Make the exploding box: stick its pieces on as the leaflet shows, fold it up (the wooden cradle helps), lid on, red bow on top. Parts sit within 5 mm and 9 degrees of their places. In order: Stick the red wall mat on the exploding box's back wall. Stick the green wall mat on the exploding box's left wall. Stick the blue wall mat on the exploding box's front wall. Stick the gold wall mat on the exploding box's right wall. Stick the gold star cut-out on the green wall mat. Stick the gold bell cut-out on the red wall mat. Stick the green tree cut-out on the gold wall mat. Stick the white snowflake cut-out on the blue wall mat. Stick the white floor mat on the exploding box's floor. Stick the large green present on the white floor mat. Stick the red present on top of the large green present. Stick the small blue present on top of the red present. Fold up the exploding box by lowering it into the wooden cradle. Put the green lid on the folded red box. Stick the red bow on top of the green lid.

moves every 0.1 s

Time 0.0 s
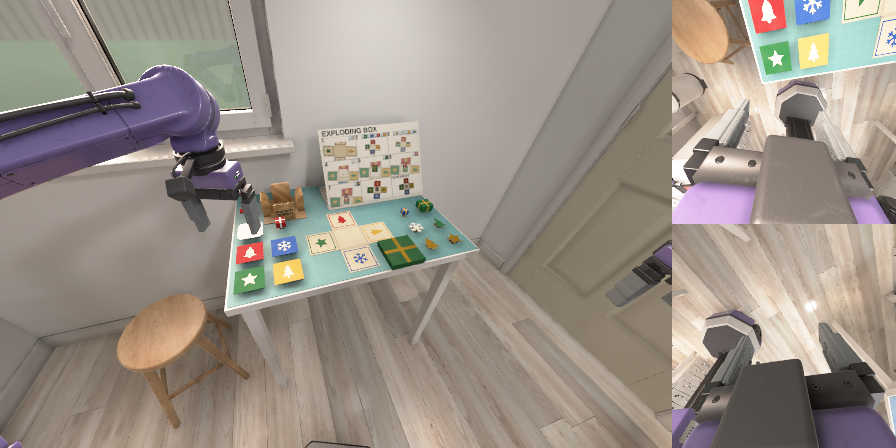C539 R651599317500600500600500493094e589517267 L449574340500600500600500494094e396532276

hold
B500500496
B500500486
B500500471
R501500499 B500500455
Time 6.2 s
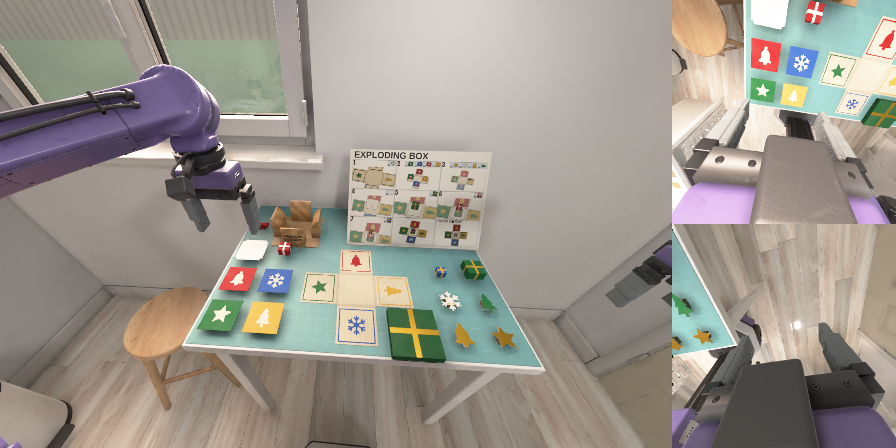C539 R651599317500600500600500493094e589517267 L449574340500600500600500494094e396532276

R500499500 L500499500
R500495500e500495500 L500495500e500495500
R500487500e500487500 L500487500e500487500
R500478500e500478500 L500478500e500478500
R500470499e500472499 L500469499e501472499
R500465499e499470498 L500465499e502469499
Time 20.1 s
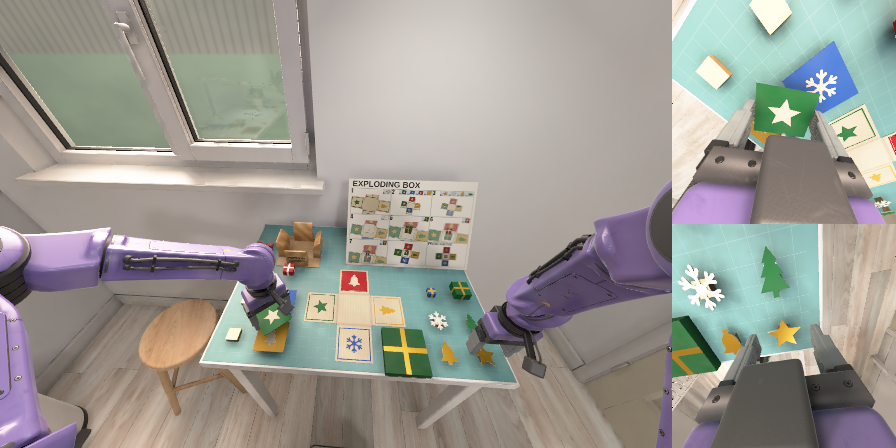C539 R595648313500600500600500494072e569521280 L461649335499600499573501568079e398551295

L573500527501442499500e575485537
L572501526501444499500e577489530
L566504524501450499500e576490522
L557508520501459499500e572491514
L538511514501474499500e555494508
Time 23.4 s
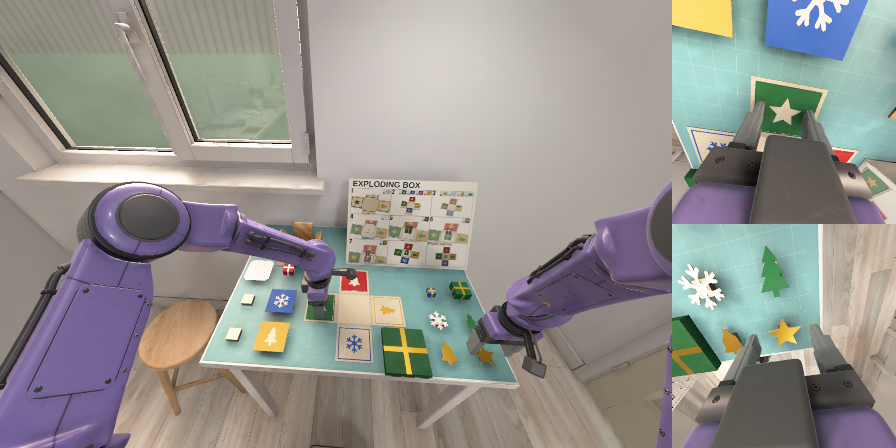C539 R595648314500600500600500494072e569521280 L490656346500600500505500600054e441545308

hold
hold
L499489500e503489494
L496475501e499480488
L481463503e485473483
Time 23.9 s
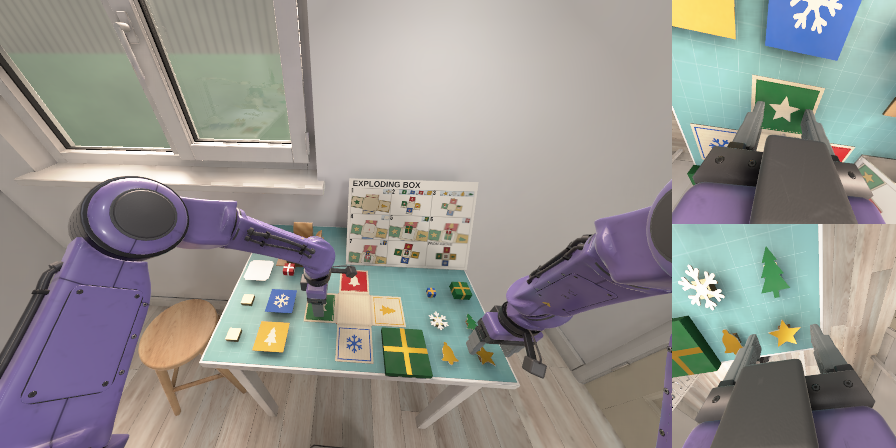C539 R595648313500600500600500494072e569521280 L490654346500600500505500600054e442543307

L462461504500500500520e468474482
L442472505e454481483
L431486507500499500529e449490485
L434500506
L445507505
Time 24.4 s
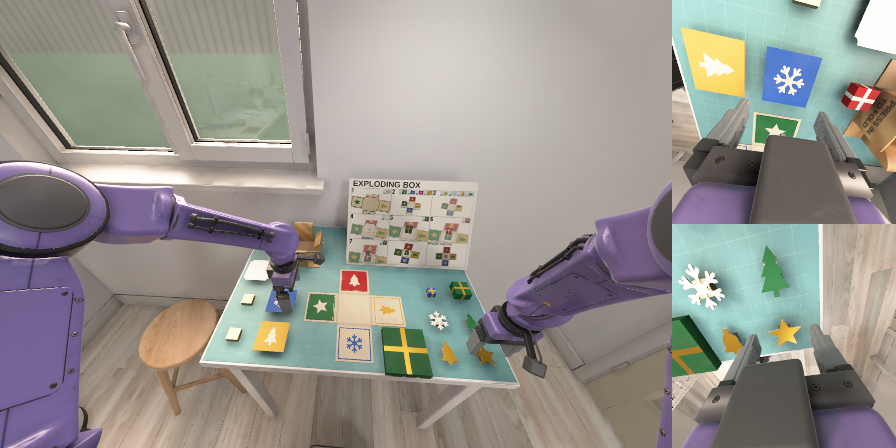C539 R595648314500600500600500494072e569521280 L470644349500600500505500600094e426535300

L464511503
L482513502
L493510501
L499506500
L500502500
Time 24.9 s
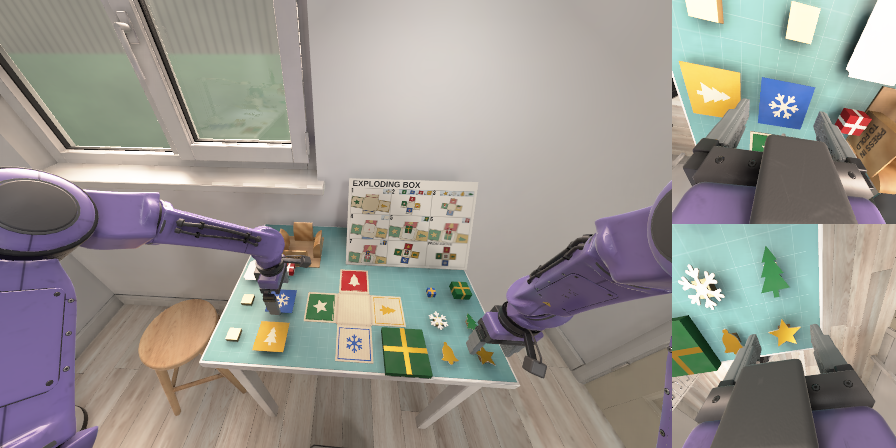C539 R595648313500600500600500494072e569521280 L460648349500600500505500600094e421537300

hold
hold
hold
L501510500
L502519500500501500500e503511509
L502520499
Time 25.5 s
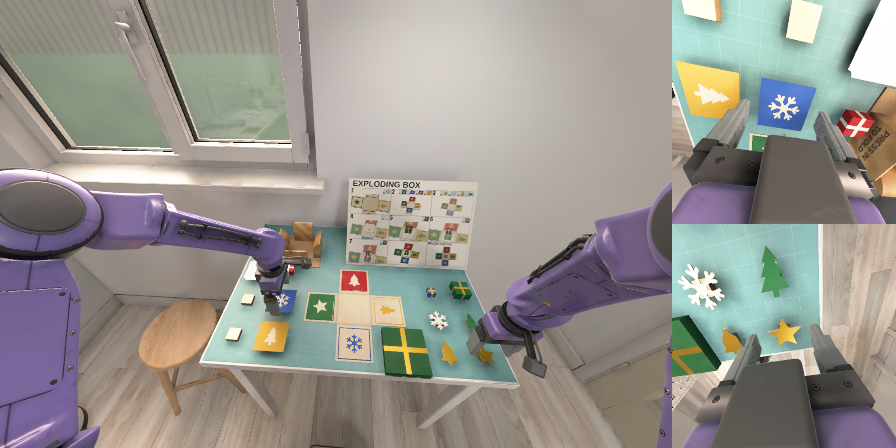C539 R595648314500600500600500494072e569521280 L461650349500600500505500600094e422538301

L501513500
hold
hold
hold
L500500500500500500479
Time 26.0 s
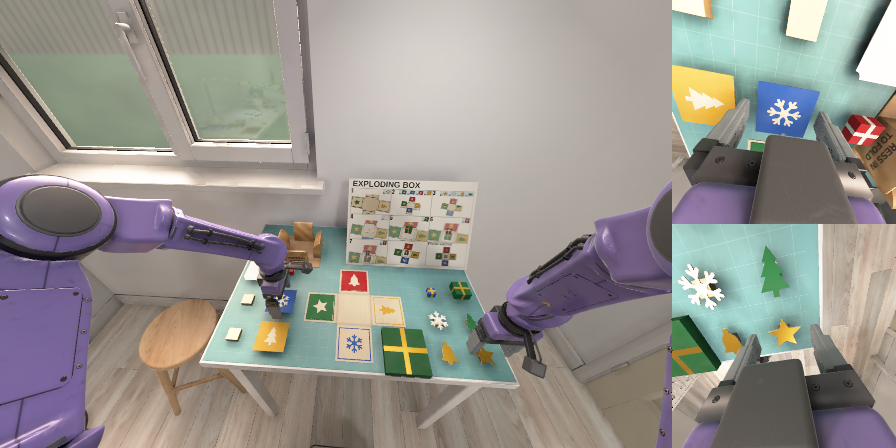C539 R595648314500600500600500494072e569521280 L461654349500600500505500600094e423540303

L500500500
hold
hold
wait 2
L504490497500507500500
L510482494500517500500
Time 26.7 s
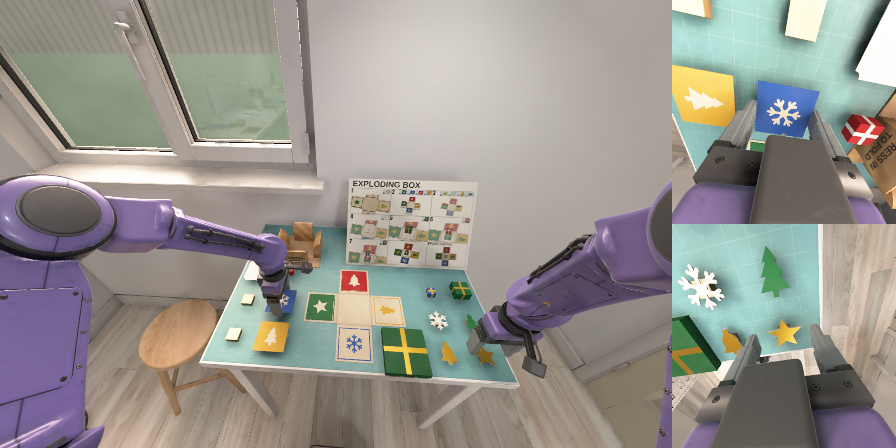C539 R595648313500600500600500494072e569521280 L461654349500600500505500600075e423540302

L519481489500533500500e493496495
L527488484500547500500e494503500
L533495482500556500500e496509505
L535499481500561500500e499512507
R500500500 L536500480499562500500e501514509
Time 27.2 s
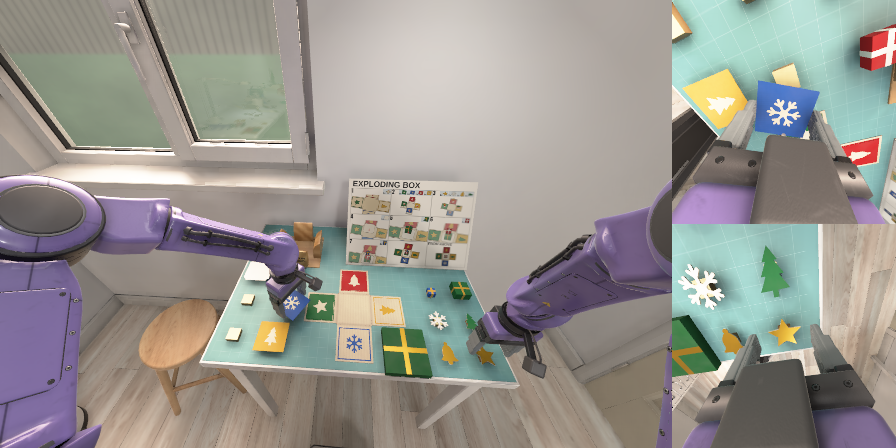C539 R595648314500600500600500494072e569521280 L471649343500600500563500578075e421541302

L536500479499562500500e502514509
L536500480500562500500e505515510
L536500480500562499500e506515510
L536500480500563499500e508516511
L536500480500563500500e510517511
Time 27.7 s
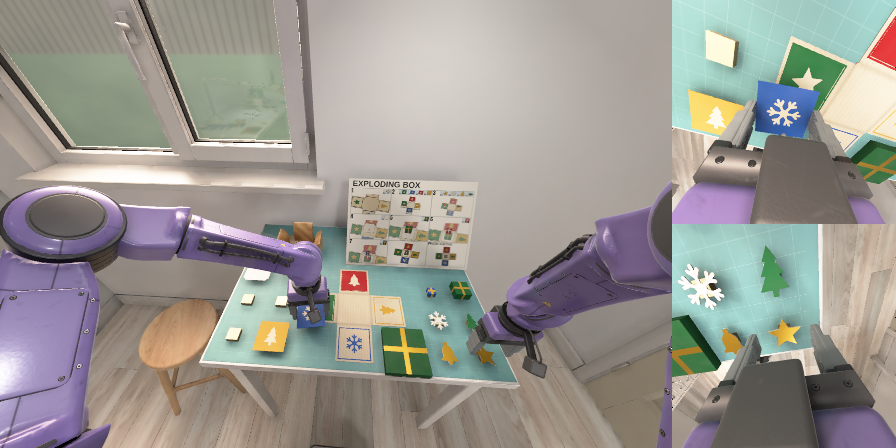C539 R595648313500600500600500494072e569521280 L486649336500600500600500502075e423547306

L536500480500563500500e512517511
L535500480500562500500e514518511
L536500480500562500500e515518511
L536500480500562500500e517519511
L536500480500562500500e519519510
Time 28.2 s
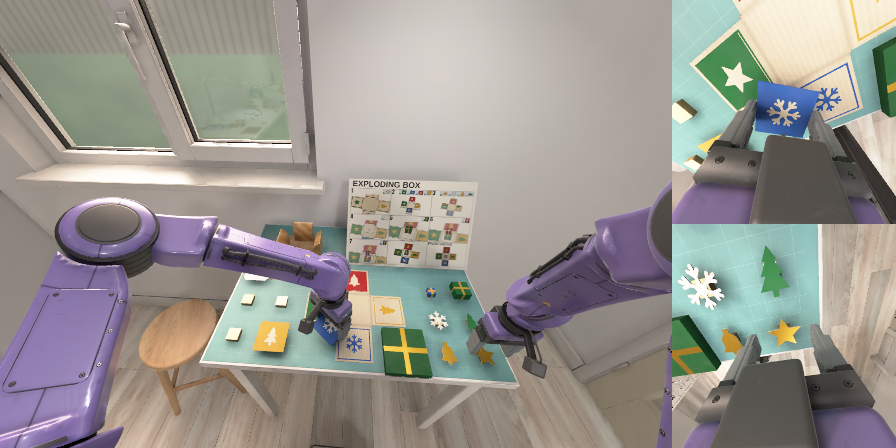C539 R595648313500600500600500494072e569521280 L500649328500600500566500424075e429554311

L535500480500561499500e520519509
L534504480499555499500e522519508
L531507482500545499500e522519507
L521512488500529500500
L512513493500515500500
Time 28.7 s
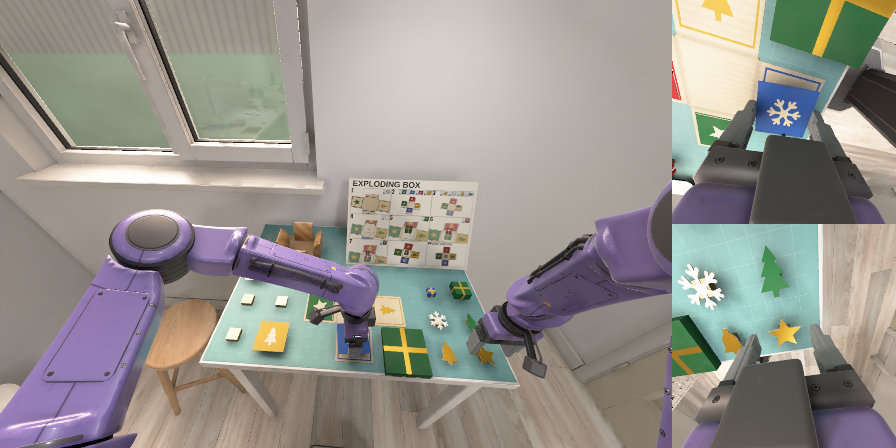C539 R595648313500600500600500494072e569521280 L513650320500600500500500400075e437561314

L504510498
hold
hold
hold
hold
L499505501
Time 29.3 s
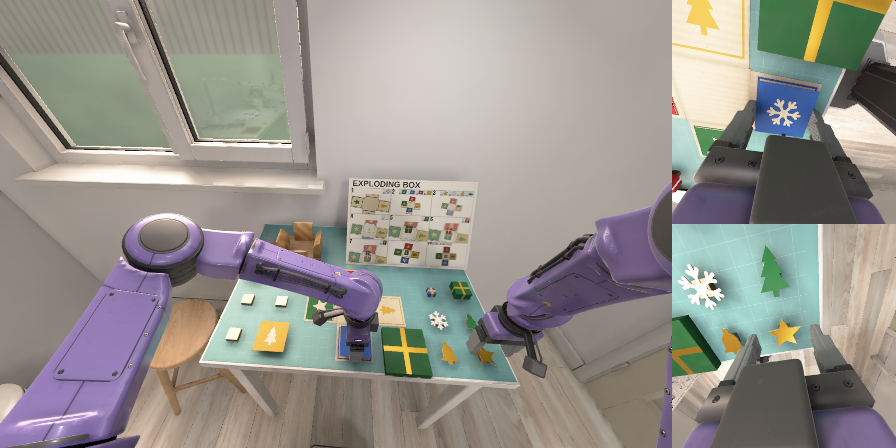C539 R595648313500600500600500494072e569521280 L514653320500600500495500400075e438563315

L497510501
L497510501
L498506501500500500509
L499499501
L500496500
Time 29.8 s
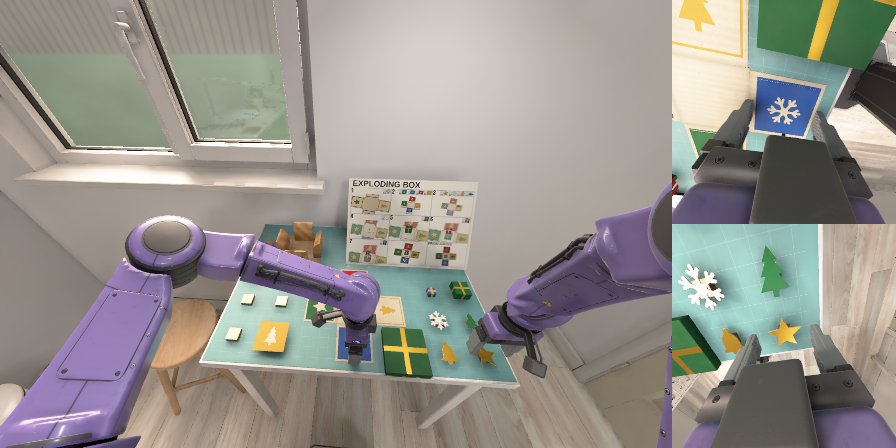C539 R595648313500600500600500494072e569521280 L514655320500600500495500400084e438564315

L500495500
hold
hold
hold
L500500500500500500467
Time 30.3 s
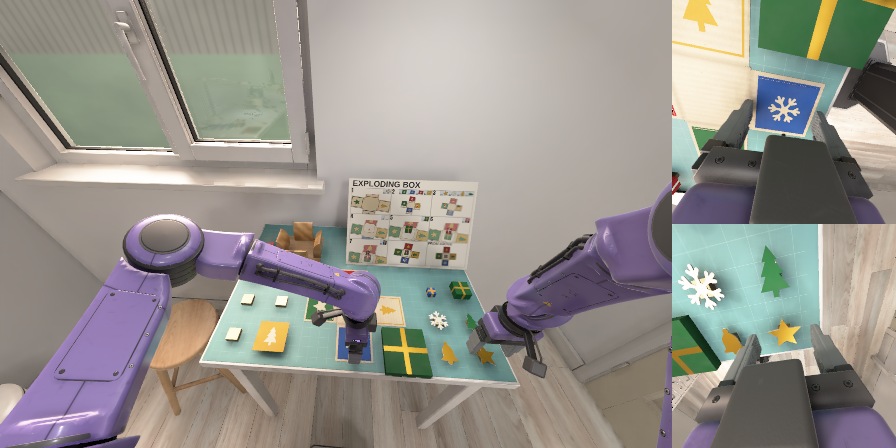C539 R595648313500600500600500494072e569521280 L514654320500600500495500400083e438563315

hold
hold
hold
L500503500
L500507500
L500509500
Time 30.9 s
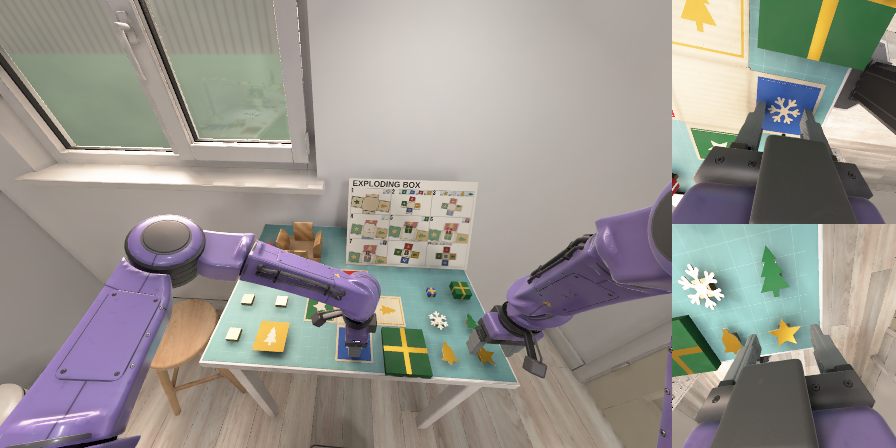C539 R595648313500600500600500494072e569521280 L514655320500600500495500400051e438564315

L500507500
hold
hold
hold
L498484500e493495499
L493467500
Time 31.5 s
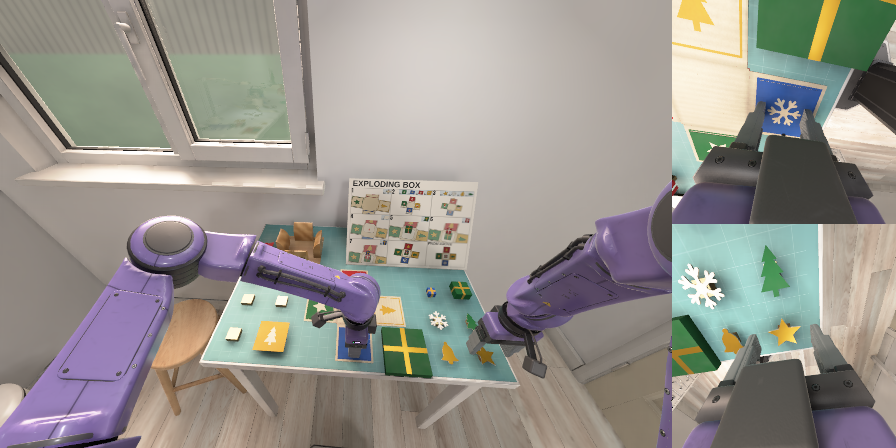C539 R595648314500600500600500494072e569521280 L514656320500600500495500400052e439564315

L471459502
L445465503500500500521e442479485
L422479504e423488478
L410490505500500500526e414498470
L406497505e413505461
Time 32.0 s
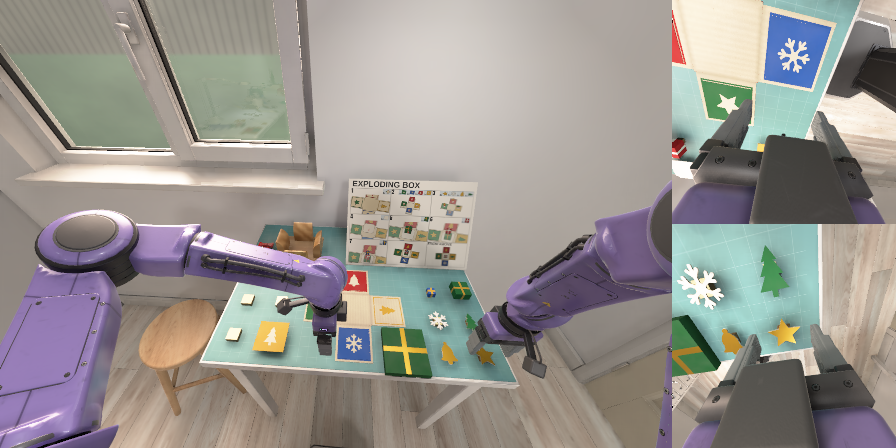C539 R595648314500600500600500494072e569521280 L493644322500600500495500400094e416558308

L407500505e416510453
L416504503e429515452
L429508503e445517457
L453513501
L475514501
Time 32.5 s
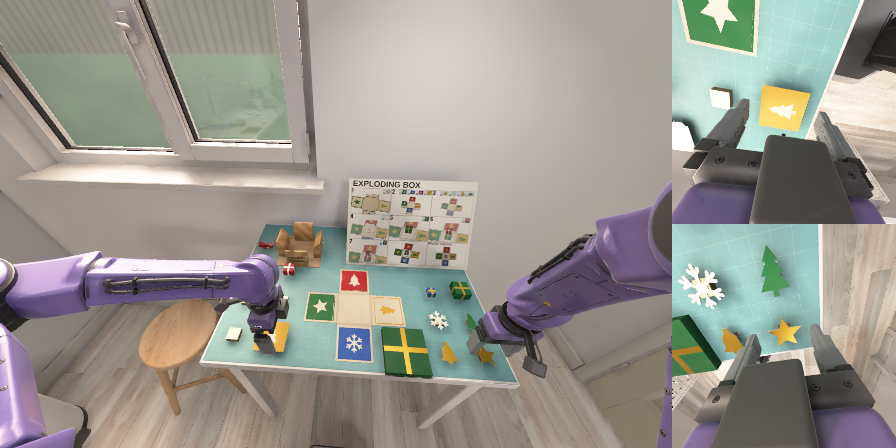C539 R595648314500600500600500494072e569521280 L463645323501600501495501400094e389563291

L491511500
hold
L499502500
hold
hold
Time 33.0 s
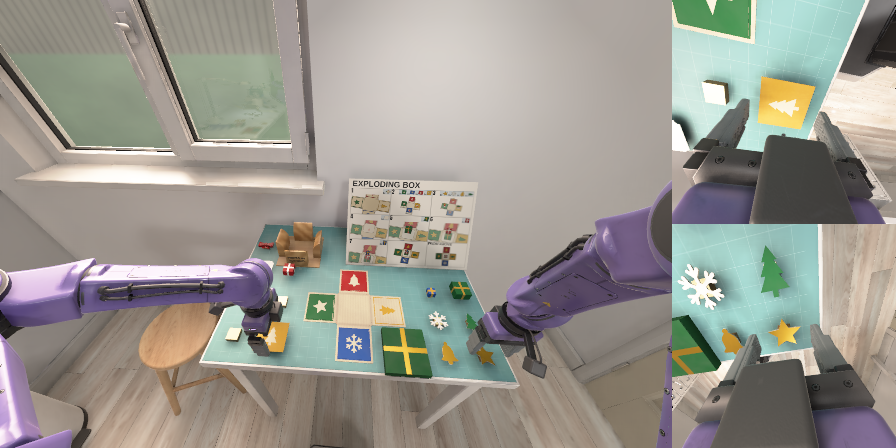C539 R595648313500600500600500494072e569521280 L459648323500600500495500400094e387564290

hold
L500511500
L500519501
L499520500
hold
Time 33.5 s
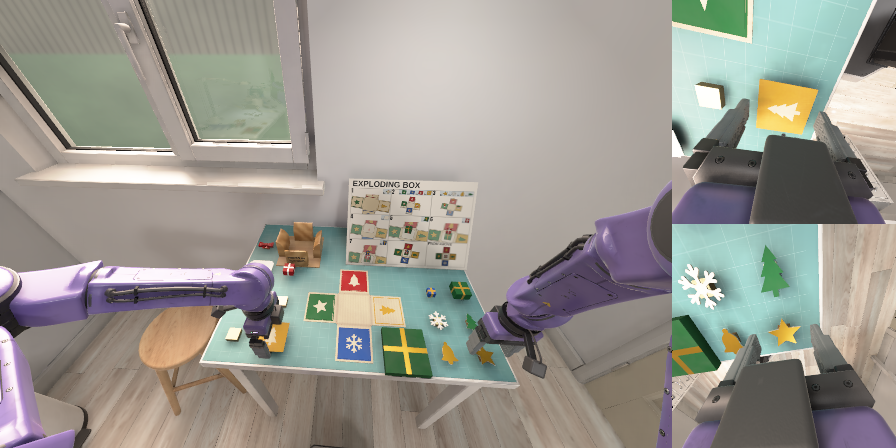C539 R595648313500600500600500494072e569521280 L459653323500600500495500400094e388566291

hold
L500501500
hold
L500500500500500500479
hold
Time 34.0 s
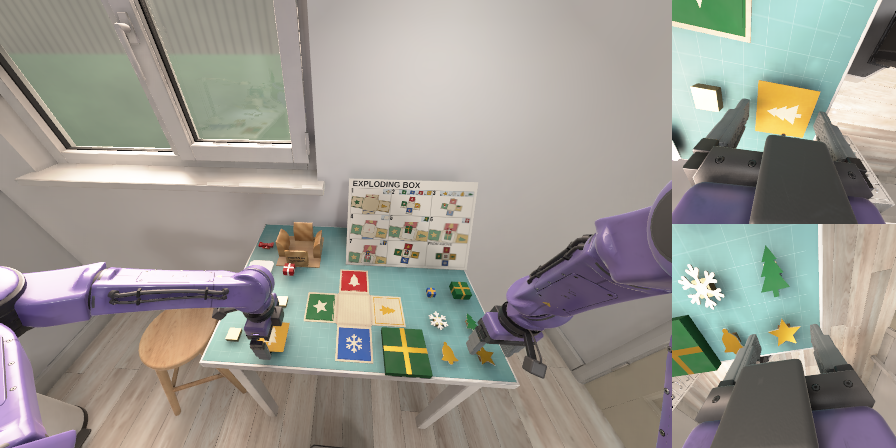C539 R595648313500600500600500494072e569521280 L459654323500600500495500400094e388566291

hold
hold
hold
hold
L507486502500504500500
L517475504500509500500
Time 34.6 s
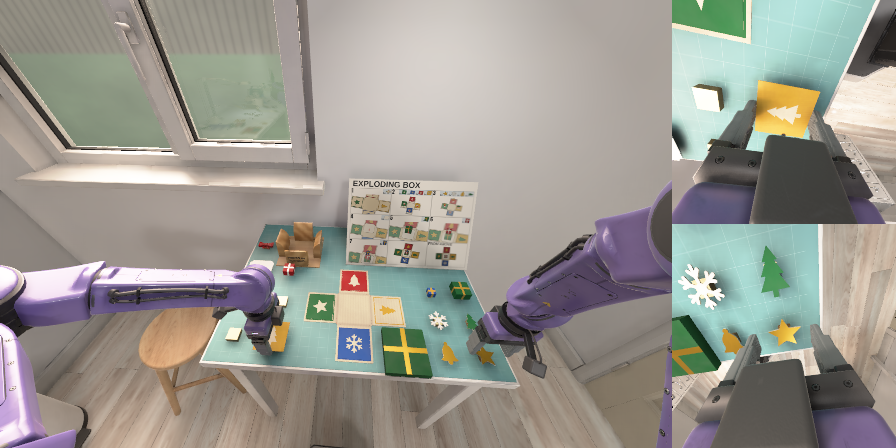C539 R595648313500600500600500494072e569521280 L460652323500600500493500400075e389566291

L539474511500522500500e529488524
L561484515500535500500e548494539
L578494520500545500500e564502548
L586499521500549500500e573508547
L589500521500550499500e576512540
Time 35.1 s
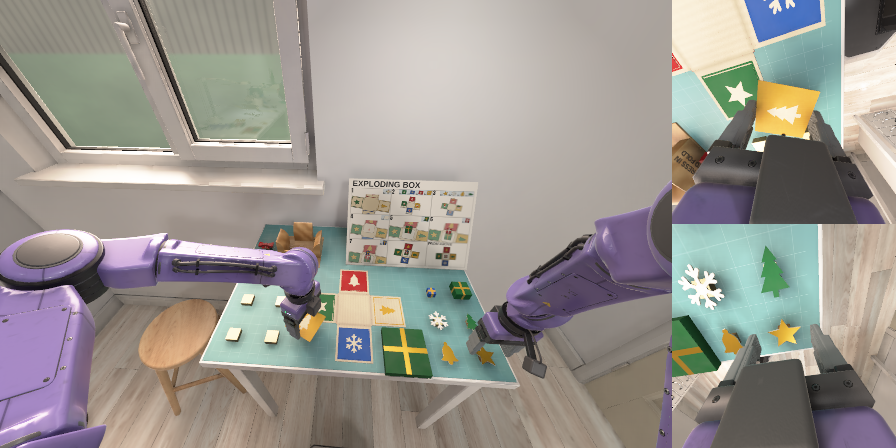C539 R595648313500600500600500494072e569521280 L485647330499600500445499416075e407563305

L589500520500551499500e579518533
L589500521500551499500e580522525
L589500521500551499500e580526517
L589500522500550499500e584528509
L587502521500549499500e584530500
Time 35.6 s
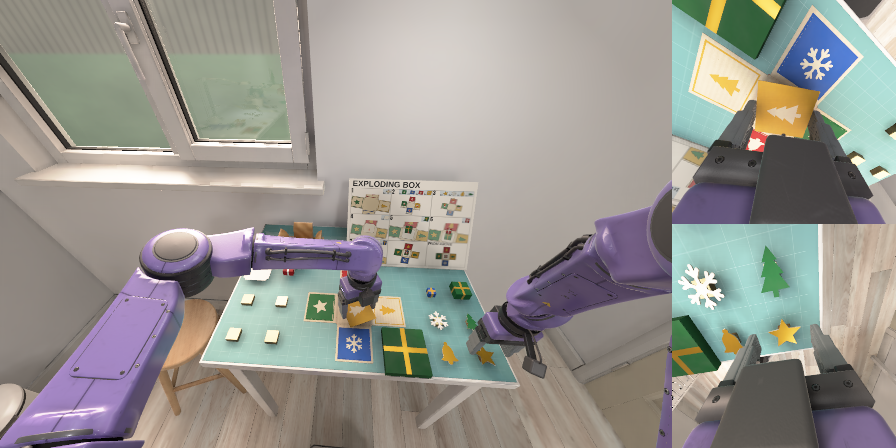C539 R595648313500600500600500494072e569521280 L517646339499600499406499465075e439571316

L577508518501540499500e578529494
L562516515501530499500
L540519509501517499500
L520518506
L506512503
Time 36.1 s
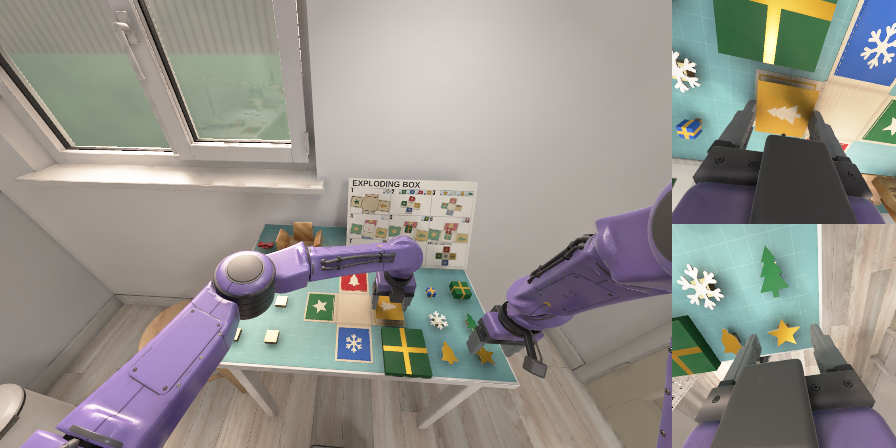C539 R595648313500600500600500494072e569521280 L540652344499600499400499505075e464581313

hold
L500503500501500499500
L500501500
hold
hold
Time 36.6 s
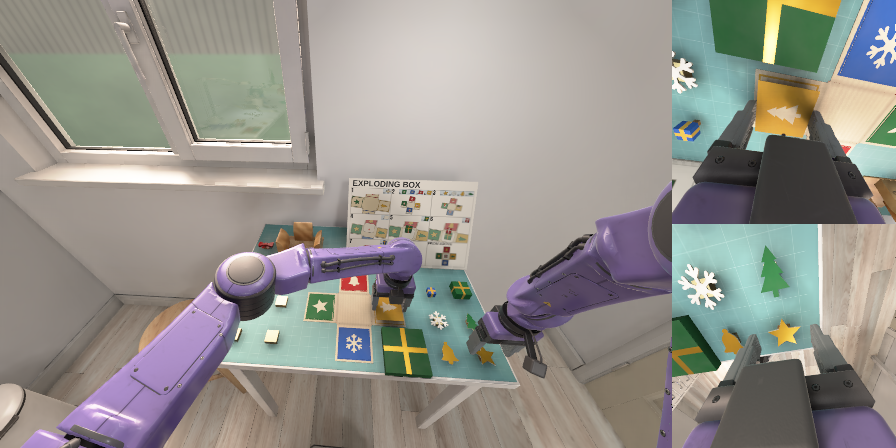C539 R595648313500600500600500494072e569521280 L540653344500600500400500505075e464582313

R500511500 L500505500
R501520501 L500509499
R501521501 L501510499
R502513501500500500476 L501506500500500500509
L500500500
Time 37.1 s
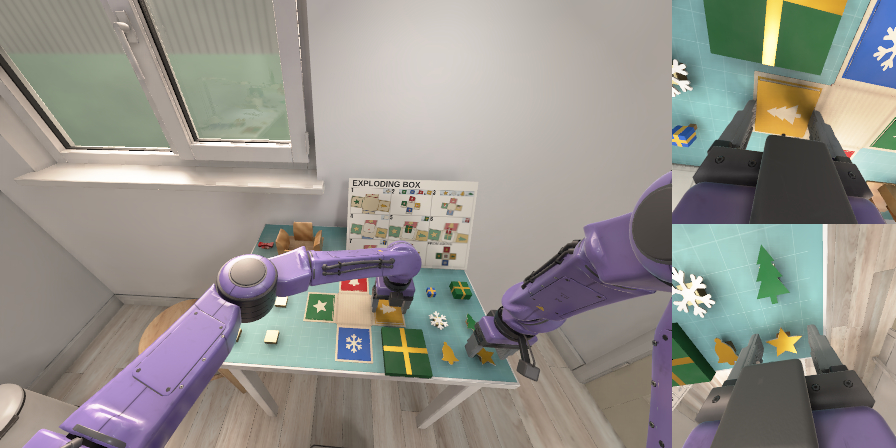C539 R595654314499600500600500494052e571524283 L540656344500600500400500505075e464583312

L499495499
hold
L501497500
hold
L500500501500500500467
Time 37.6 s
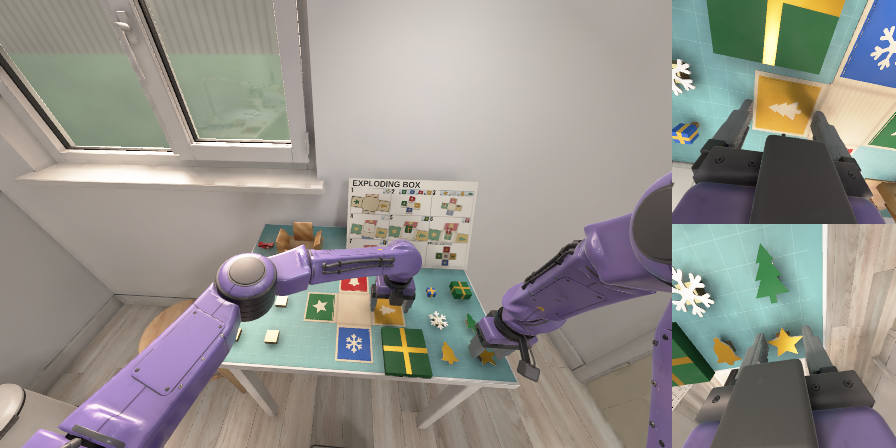C539 R596654314500600500600500494051e572524283 L540654344500600500400500505084e464582312

hold
hold
hold
hold
L500505499
L500509499
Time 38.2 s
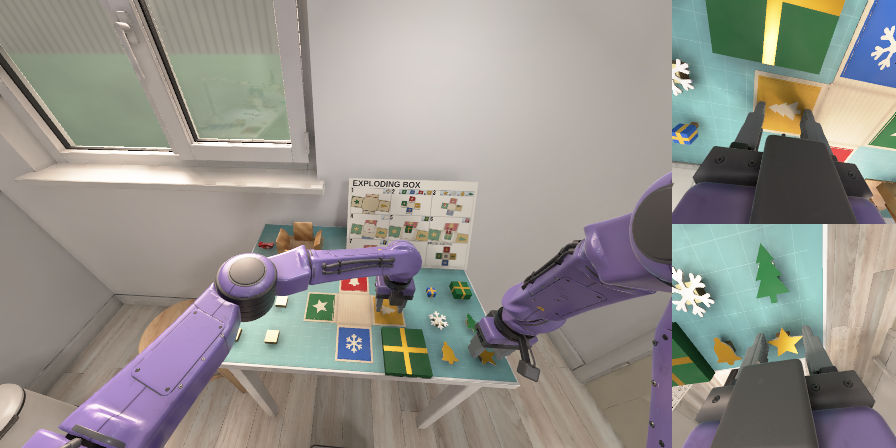C539 R596654314500600500600500494051e572524283 L540655344500600500400500505051e465583312

L500509499
hold
hold
hold
L500484500e498495502
R499498501 L500463501e496484503
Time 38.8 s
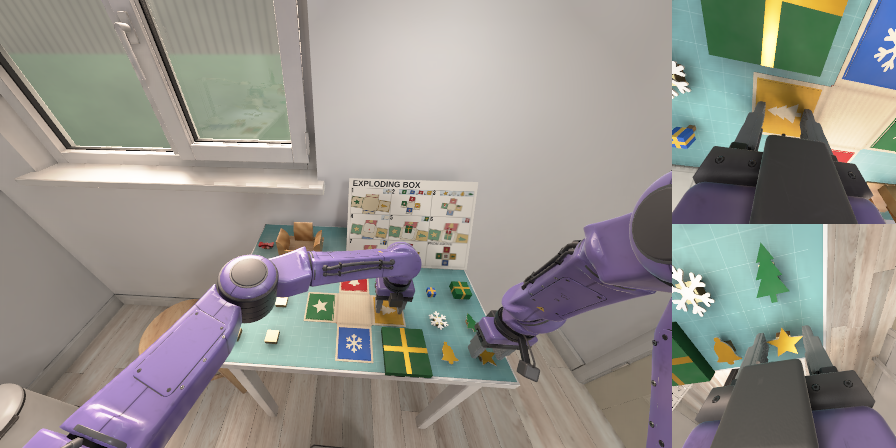C539 R596654314500600500600500494051e572524284 L541656344500600500400500505051e465583312

R494486502500498500500 L499436501e492469503
R485474505501494500500 L495419502500500500521e490459502
R463474511501484500500 L484414504500498500500e482453502
R441483518500474500500 L470417509500493500535e472454502
R424493524500467499500 L451433516499477500500e458457502
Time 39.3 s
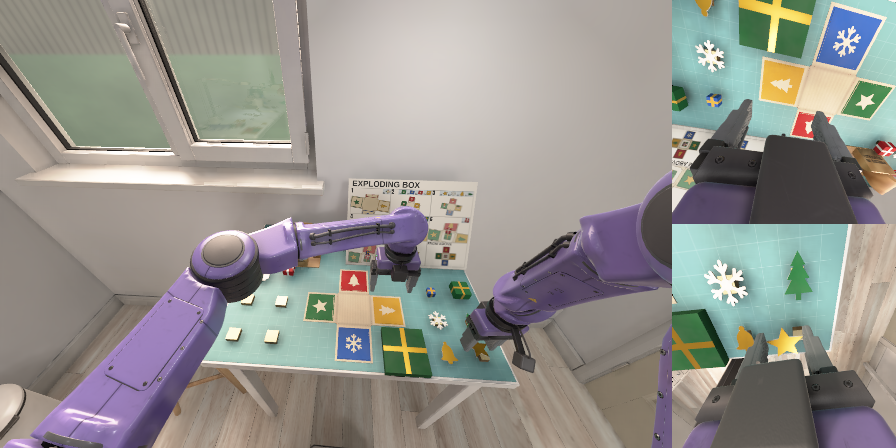C539 R586647317500600500600500508051e564520279 L537627346500600501400500503094e459568314

R417498527500464500500 L435451522499460500500e446463501
R415500528500463500500 L421471527499449500500e436471499
R414500526500462501500e473508504 L414485528499446500500e433478495
R414500526500462501500e484509508 L410495529499446500500e433484492
R414500527500462501500e492512512 L408499529499447501500e437488488
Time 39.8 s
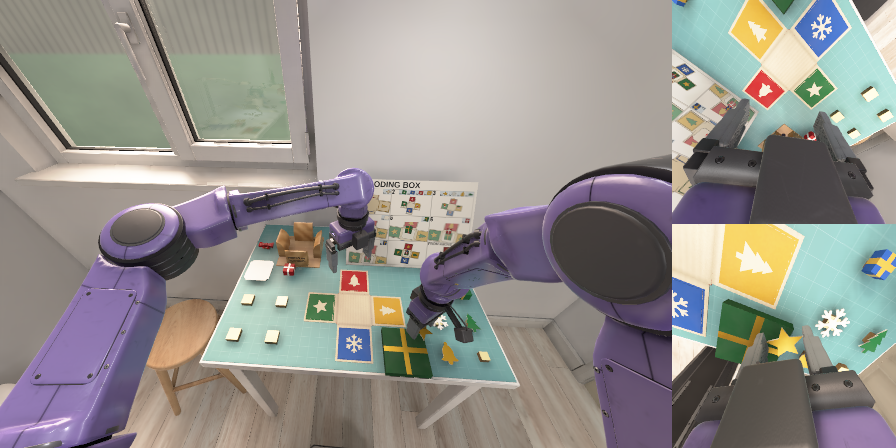C539 R553647327501600500583500556051e550522280 L508613355501600501417501444094e435557313

R415500528500463501500e495516516 L408501530499448501500e441491485
R415500528500463501500e497521521 L408502530499448501500e447494483
R415500528500463501500e498526525 L408505530499448500500e452497482
R415499528501463501500e497532529 L410511529500449500500e457502483
R415499528501463501500e496539531 L416526527500462501500e463512487
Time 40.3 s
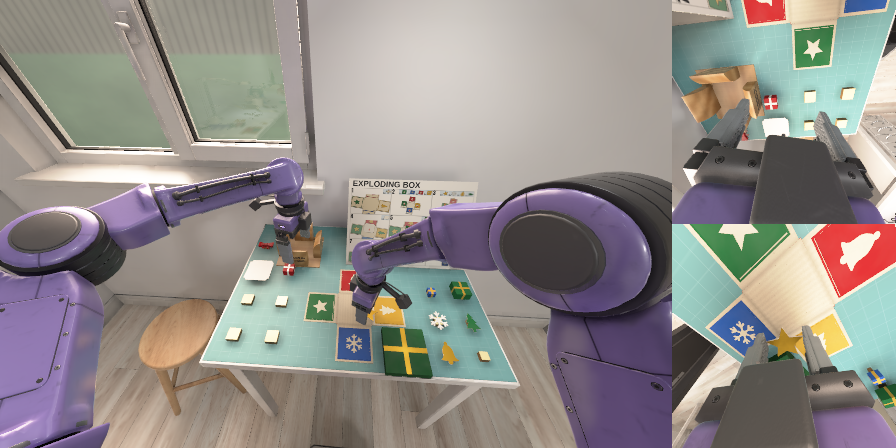C539 R522647337501600499549500587051e548531288 L475614366501600500468500405094e413554306

R417501527501464501500e495547533 L424543525500477501500
R427507524501471501500e493552532 L432559522
R441515520501479501500e490553527 L439567520
R463519513e493543520 L447566517500499501500
R481518507e497529512 L456558514
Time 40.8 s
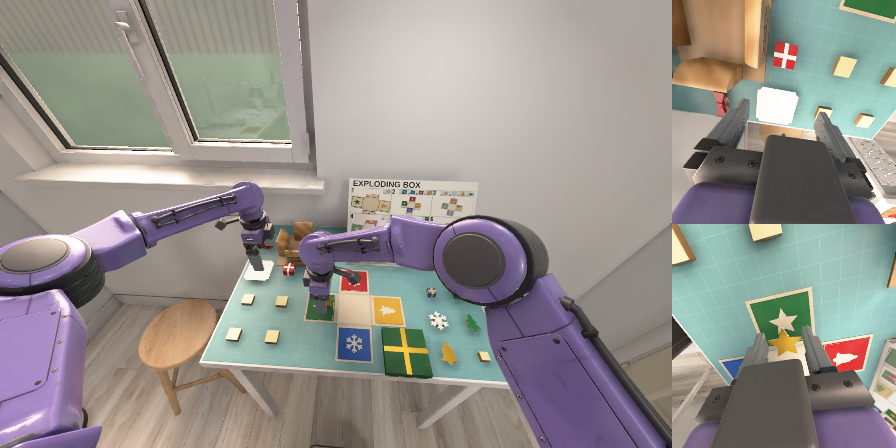C539 R493649346500600500508500600051e545550299 L446633375500600500495500400094e403565304

R495512503 L470543509
R500506500500499500500 L485529504
R501502500 L496515501
hold
hold
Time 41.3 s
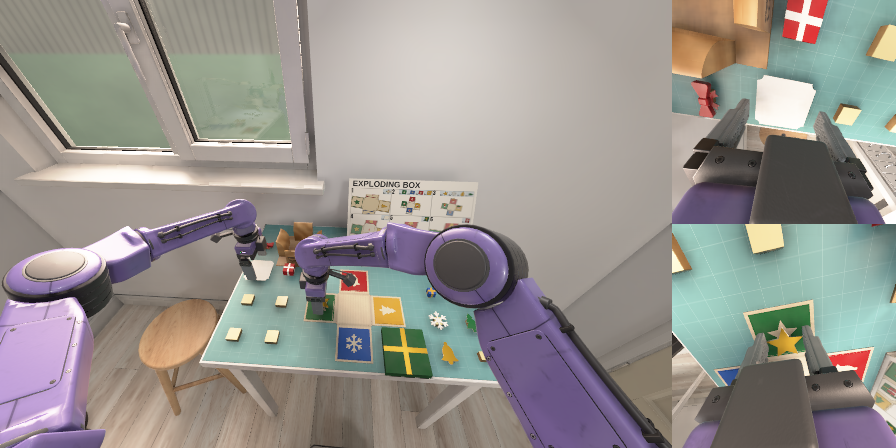C539 R490653347500600500505500600051e544554301 L436648378500600500495500400094e402571304

L500500500
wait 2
R499505499
R497509498e501508503
R497510498
R498506499500500501509
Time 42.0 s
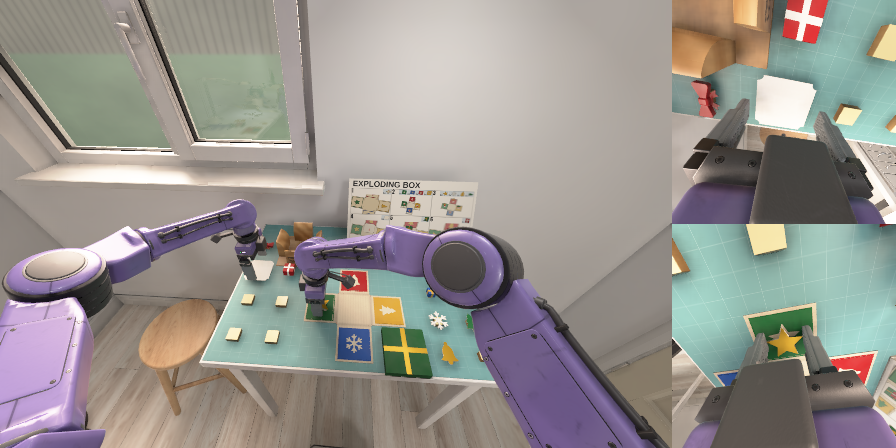C539 R489655346500600500505500600051e544556302 L436648378500600500495500400094e402571304

R500499500
R500495500
R500494500
hold
hold
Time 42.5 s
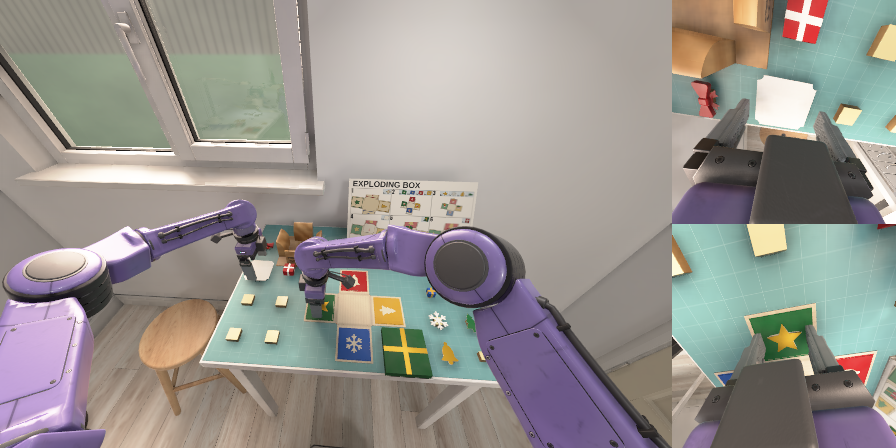C539 R489654347500600500505500600060e545556302 L436648378500600500495500400094e402571304

hold
R500500500500500500467
hold
hold
hold
R500502500
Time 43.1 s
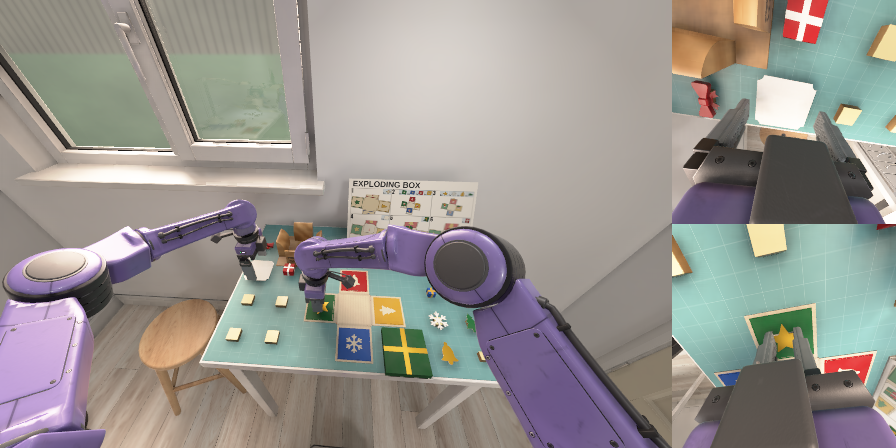C539 R489654347500600500505500600027e545556302 L436648378500600500495500400094e402571304

R500507499
R500509499e501508503
hold
R500504500
hold
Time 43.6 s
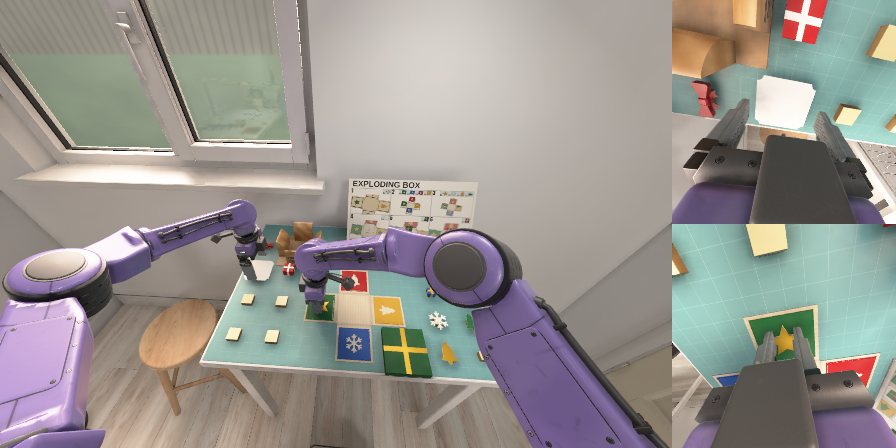C539 R489656347500600500505500600027e545557303 L436648378500600500495500400094e402571304

hold
R501487500
R505472498
R522462492
R542463483500500500524
R562475474e552455486
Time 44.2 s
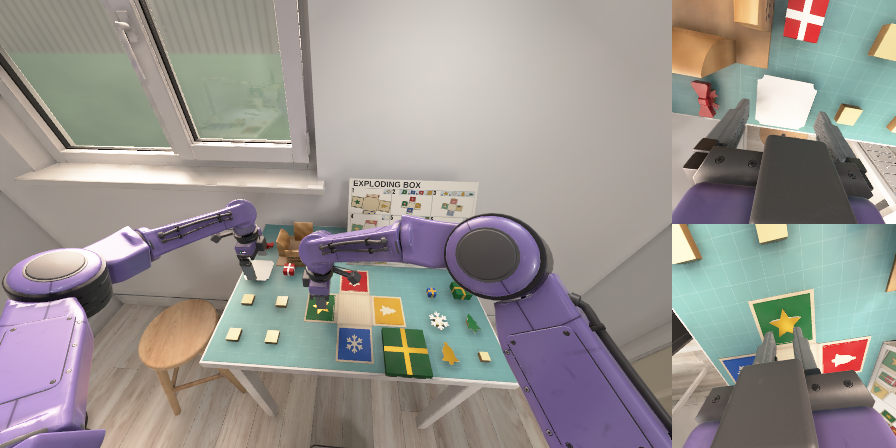C539 R492648345500600500505500600027e551548300 L436648378500600500495500400094e403571304

R574487470500501500538e558460483
R579496467e561467480
R580499467e560472477
R580500466e559477474
R580500466499500499500e558480470
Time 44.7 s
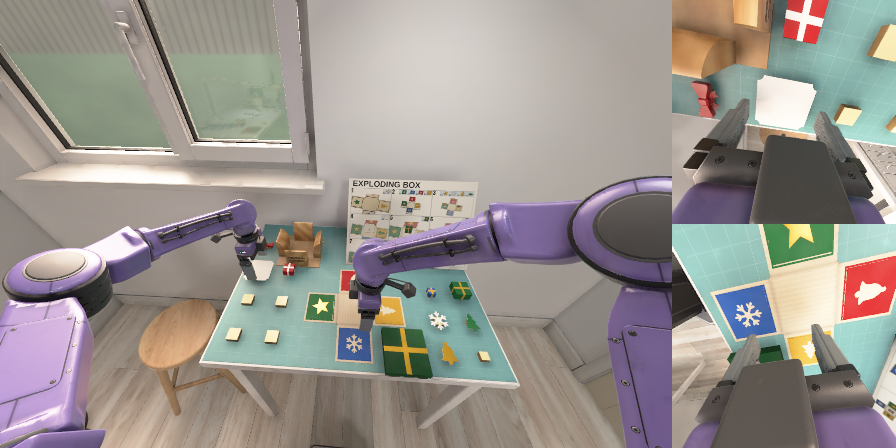C539 R524643333499600501506499600075e575534292 L436648378500600500495500400094e402571304

R580501465e558484466
R581500466e558488462
R581500466e558492457
R579501467e556496454
R570505470e548501457
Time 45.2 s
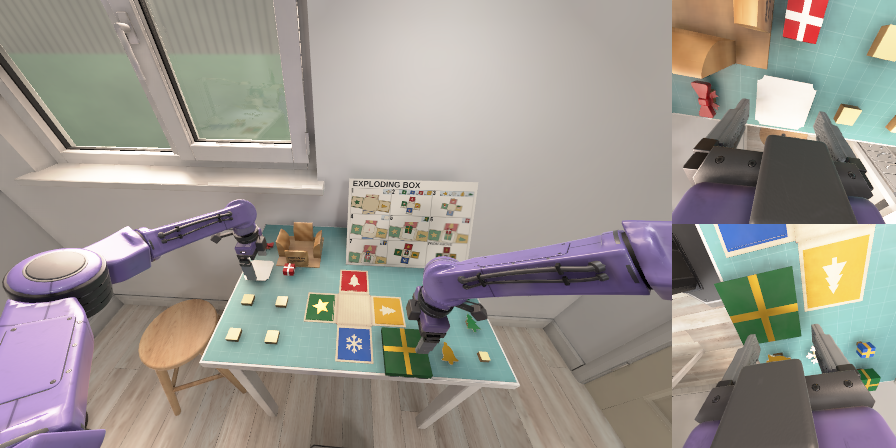C539 R557643320499600501506499600075e599529277 L436648378500600500495500400094e402571304

R558509475499501499500e538504465
R538513483e522505481
R520514491e509505496
R507511496500500499500e501503503
Re499501504
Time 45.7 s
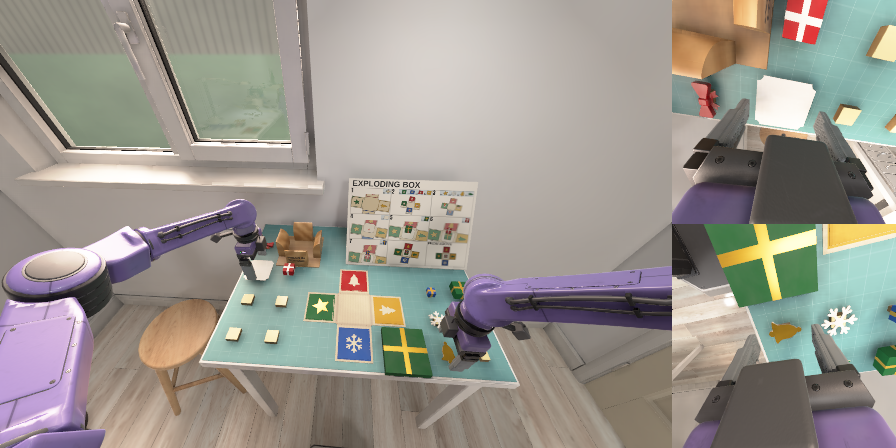C539 R571647313500600500507500600075e608531269 L436648378500600500495500400094e402571304

hold
hold
hold
hold
R502510501500499500500
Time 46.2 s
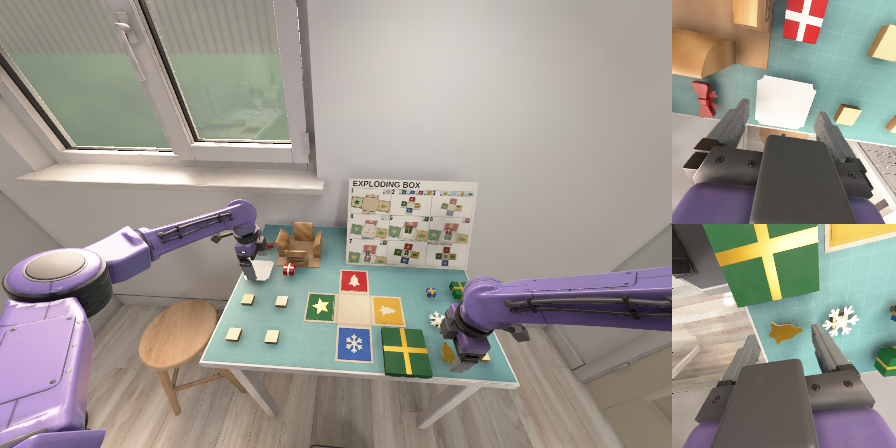C539 R572648313500600500507500600075e608531269 L436648378500600500495500400094e402571304

R503519502500498500500
R503520502
hold
hold
hold
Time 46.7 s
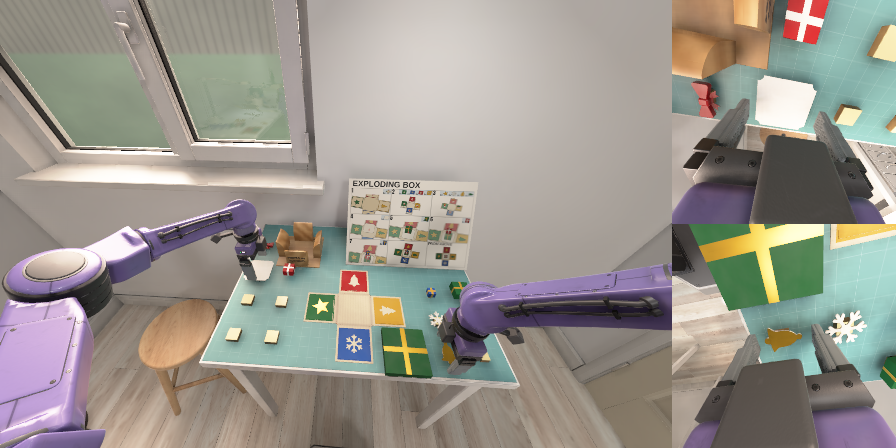C539 R573654314500600500505500600075e608534273 L436648378500600500495500400094e402571304

hold
R500500500500500500475
hold
hold
hold
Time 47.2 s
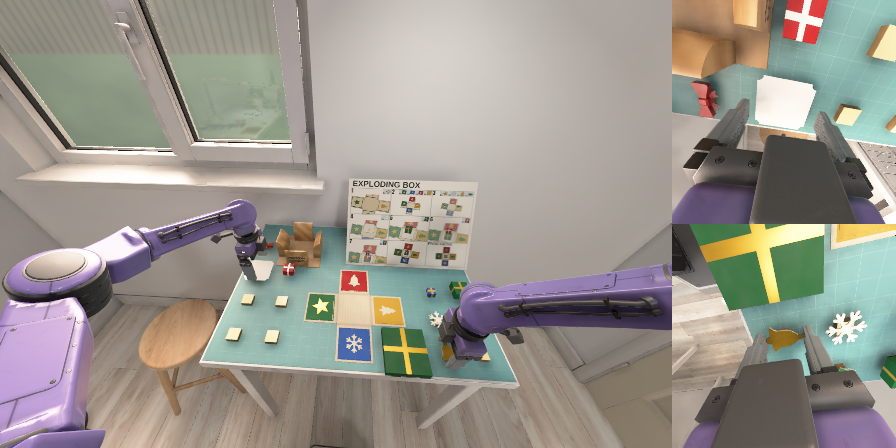C539 R573654314500600500505500600052e608534273 L436648378500600500495500400094e402571304

hold
hold
R495489505
R488481513
R473480530
R458488544 L500500500
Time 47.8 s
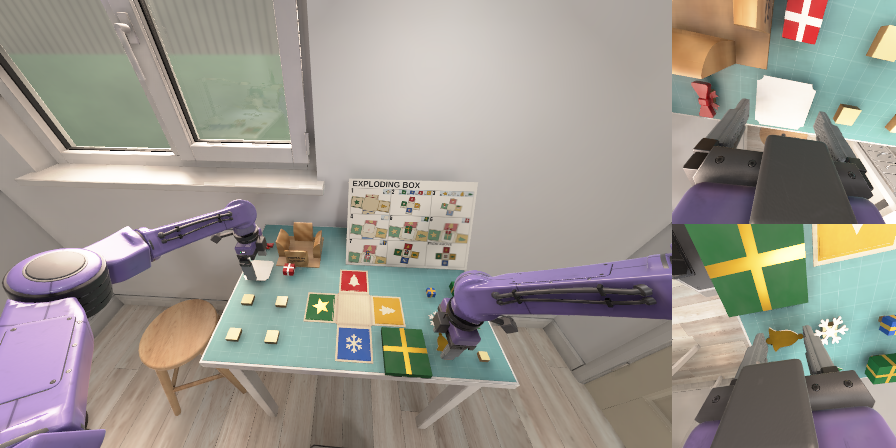C539 R569649317500600500505500600052e606532274 L436648378500600500495500400094e402571304

R447496554
R441499559
R439500560e457523545
R439500560
R440500560
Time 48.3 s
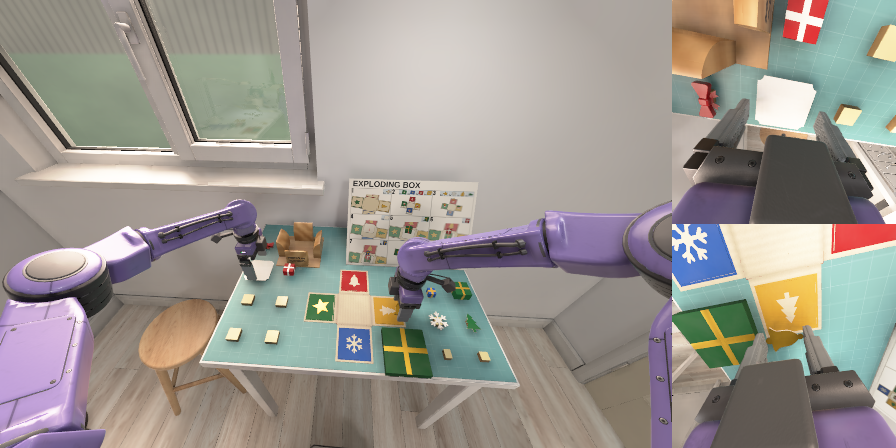C539 R545648342501600500505500600052e589539292 L436648378500600500495500400094e402571304

R441500561
R441500561
R441501559
R447504553
R456508544
